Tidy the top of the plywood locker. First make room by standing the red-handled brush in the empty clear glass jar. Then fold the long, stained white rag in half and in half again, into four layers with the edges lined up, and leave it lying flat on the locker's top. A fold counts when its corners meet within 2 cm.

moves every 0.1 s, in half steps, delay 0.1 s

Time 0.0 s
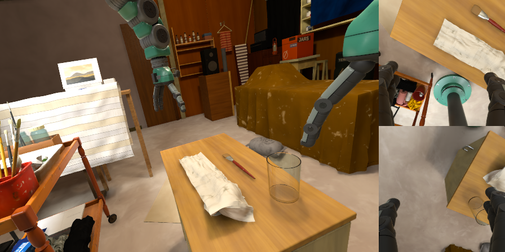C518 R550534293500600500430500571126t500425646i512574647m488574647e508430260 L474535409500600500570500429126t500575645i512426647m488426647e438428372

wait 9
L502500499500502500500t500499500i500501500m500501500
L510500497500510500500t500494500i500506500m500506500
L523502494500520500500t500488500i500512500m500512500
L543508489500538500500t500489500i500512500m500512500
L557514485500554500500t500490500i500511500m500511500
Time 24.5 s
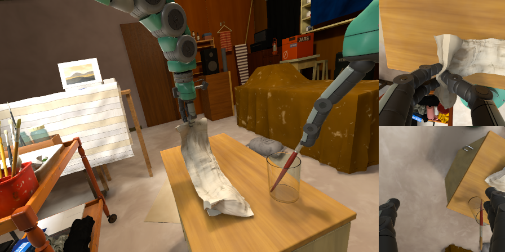C518 R550534293500600500430500571126t500425646i512574647m488574647e508430260 L491543394495598518533519408000t500506645i512494647m488493646e453444345

L509398470507502505500
L509400470507502505500
L509400470508500504500
L508400468508500504500
L506400469507502505500
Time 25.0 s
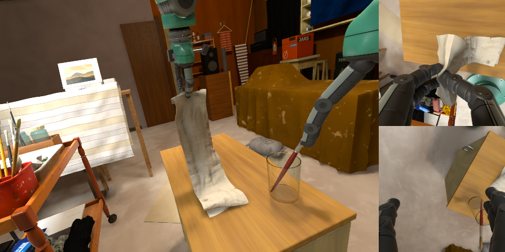C518 R550534293500600500430500571126t500425646i512574647m488574647e508430260 L494516385492596526531527409000t500506645i512494647m488493646e451430331

L509398470508502504500
L508400471508502504500
L508400471508502504500
L509400470507502505500e491456489
L508400471508500504500e493458498
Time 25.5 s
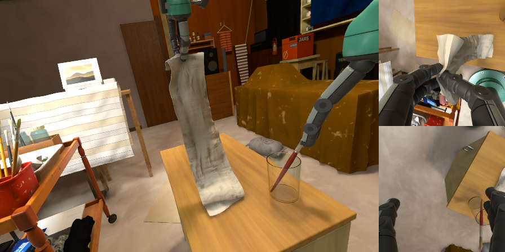C518 R550534293500600500430500571126t500425646i512574647m488574647e508430260 L496489377490594533528535411000t500506645i512494647m488493646e447418324

L509404473508500504500e492468506
R500500500 L503422485505500503500e494478518
L500450500502500503500e496488524
L492500532e497502522
L482550558497500500500e498518520
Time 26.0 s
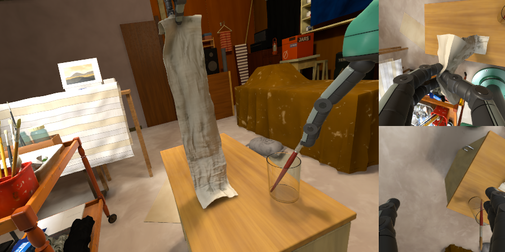C518 R550534293500600500430500571126t500425646i512574647m488574647e508430260 L496474376489592538527539412000t500506645i512494647m488493646e446413327

L478576571494500499500e499524524
L479580573493500498500
L480582567493502498500
L481578563493502495500
L481578563493500495500
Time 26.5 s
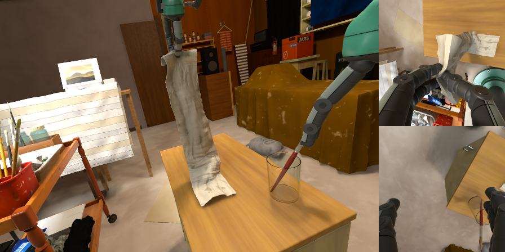C518 R550534293500600500430500571126t500425646i512574647m488574647e508430260 L490495394490594531527533410000t500506645i512494647m488493646e446420336

L481580563492500496500
L480584562492500496500
L483584562492500496500
L483580559493502498500
L484572554495502497500
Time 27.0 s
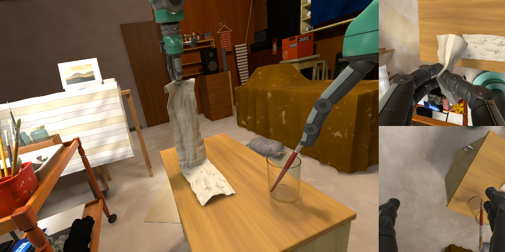C518 R550534293500600500430500571126t500425646i512574647m488574647e508430260 L485516410492597524528525407000t500506645i512494647m488493646e445431354

L490554542496500495500
L493534526498500497500
L496516511
hold
hold
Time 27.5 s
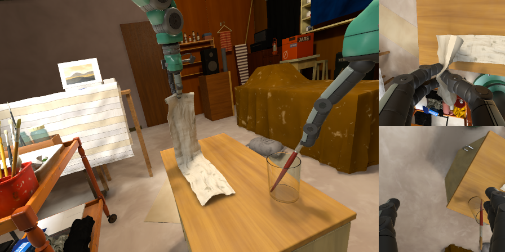C518 R550534293500600500430500571126t500425646i512574647m488574647e508430260 L484525417494597521528522407000t500506645i512494647m488493646e444436361

hold
L502510493
L504524486497500500500
L508546475496500498500
L511564463493500498500
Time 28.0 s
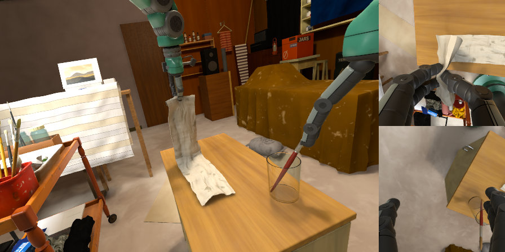C518 R550534293500600500430500571126t500425646i512574647m488574647e508430260 L485530414494598520528521406000t500506645i512494647m488493646e446438360

L514576456493500498500
L514580453493498498500
L515584452492498496500
L516586449492500496500
L514582450492500496500e528536488
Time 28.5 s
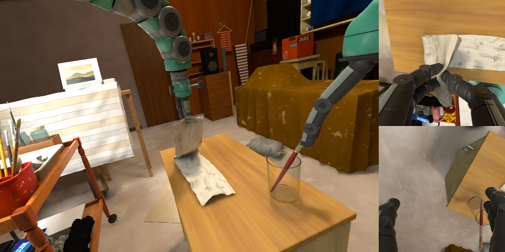C518 R550534293500600500430500571126t500425646i512574647m488574647e508430260 L488552401496599513530513405000t500506645i512494647m488493646e451450356

L517578448493500498500e536530487
L517578441494500499500e532536479
R500500500 L520574438496500498500
L520568435
L522566434e533536461
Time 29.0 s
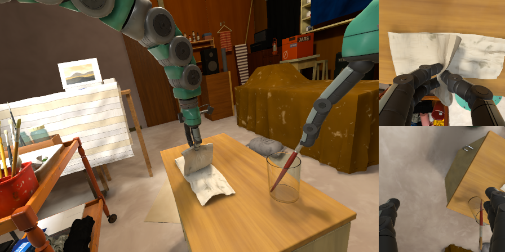C518 R550534293500600500430500571126t500425646i512574647m488574647e508430260 L493573385497600508530508405000t500506645i512494647m488493646e459461349

L522562434e534532460
L516556436500498500500
R500500500 L515540455
L510524471
L504510489
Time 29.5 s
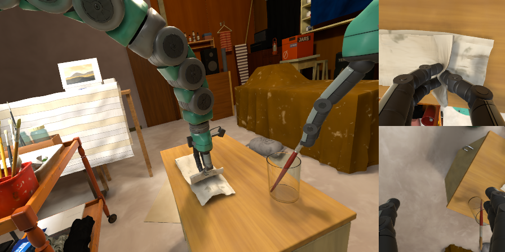C518 R550534293500600500430500571126t500425646i512574647m488574647e508430260 L498586371497600508530509405000t500506645i512494647m488493646e465469341

hold
L500498500
hold
L500500500
hold
L502504496
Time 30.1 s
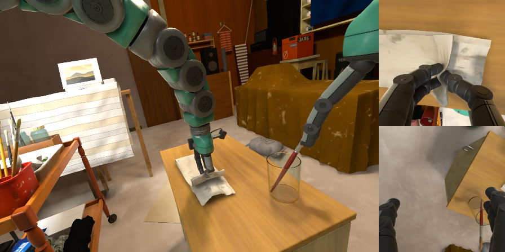C518 R550534293500600500430500571126t500425646i512574647m488574647e508430260 L498586371498600508531509405000t500506645i512494647m488493646e465469341

L506516485
L511528476
L512532470e516522488
L508528475t500487493i500512494m500508496
L504516486t500500498i500499498m500497500
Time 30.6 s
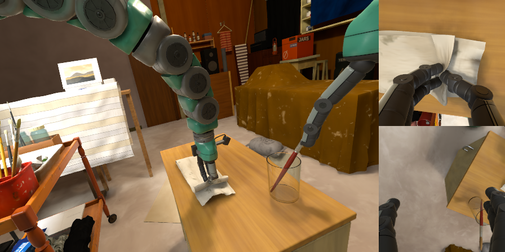C518 R550534293500600500430500571126t500425646i512574647m488574647e508430260 L500592365497600508530509405000t500506645i512494647m488493646e468473339

L502506496t500519500i500482500m500482501
Lt500525501i500479500m500476501
Lt500525501i500476500m500478501
Lt500514500
Li500492500
